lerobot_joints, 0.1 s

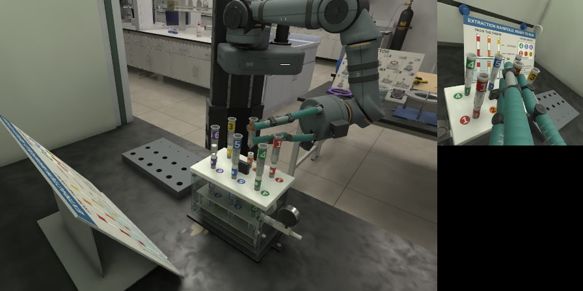R joints 25 -62 76 85 -102 115 65, 575 -120 244, 18 -98 -8, -48 -16 86, 23. Torso joints 864. Camera 1062 -300 485, -86 17 -48, 17 98 5
{"j1.pos": 25.2, "j2.pos": -61.9, "j3.pos": 76.3, "j4.pos": 84.7, "j5.pos": -102.2, "j6.pos": 115.3, "j7.pos": 64.8, "grip.pos": 18, "t1.pos": 863.7}

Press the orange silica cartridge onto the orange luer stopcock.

{"j1.pos": 25.2, "j2.pos": -61.8, "j3.pos": 76.3, "j4.pos": 84.7, "j5.pos": -102.2, "j6.pos": 115.2, "j7.pos": 64.7, "grip.pos": 0, "t1.pos": 863.7}
